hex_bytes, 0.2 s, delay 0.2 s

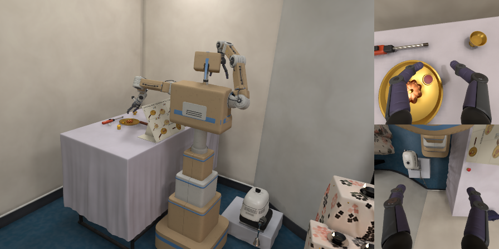R 272 344 2202, 0 100 0, -85 0 53, 126, tips 0 -74 146, 0 74 147. L -475 779 2497, -50 78 37, 60 0 80, 56, tips 0 37 146, 0 -36 147. Base. Camera 1765, 2 33 94, 100 -6 0

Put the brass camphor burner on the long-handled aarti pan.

8008008008008008000008008008008008008009069EE8DF7C98398438B2800800800800800800800800800
